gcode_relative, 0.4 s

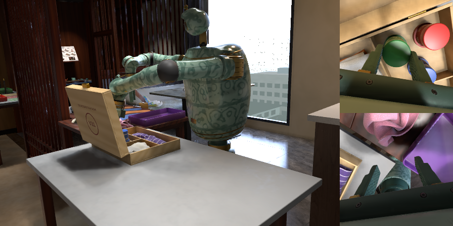R 395 -323 178, 0 0 -100, -40 -91 -1, 68. L 590 25 88, 23 -4 -97, -25 -97 -1, 50. Base. Camera 806 1317 437, -36 -91 -21, -93 37 -5

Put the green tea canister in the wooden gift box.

T2 G91 G1 X0.1 Y-0.3 Z-5.2 A-0.3 B0.4 C0.0 S40.0
